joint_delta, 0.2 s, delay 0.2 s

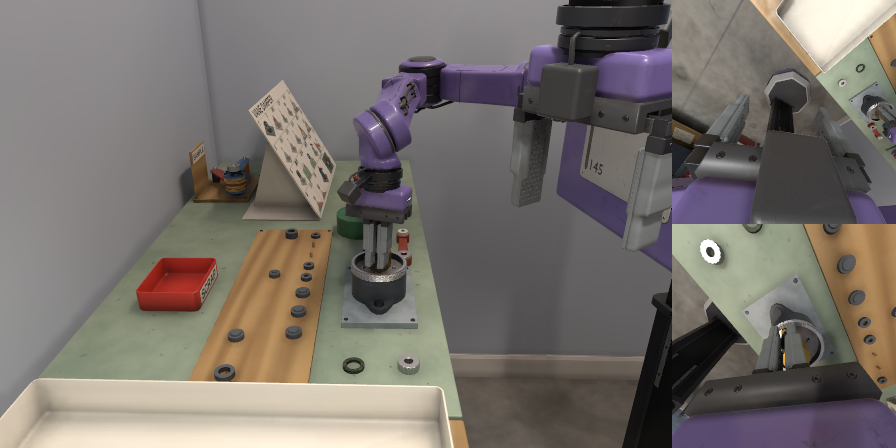R joints 89 45 87 114 -63 -98 -139, 454 -115 92, 5 8 -100, 85 -53 0, 11. L joints 152 67 61 118 73 134 -159, 374 282 333, 0 0 -100, 38 -92 0, 94. Torso joints 776. Base. Camera 616 648 500, -11 -91 -41, -99 14 -3

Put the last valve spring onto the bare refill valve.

R495501498501493505498490 B500500500
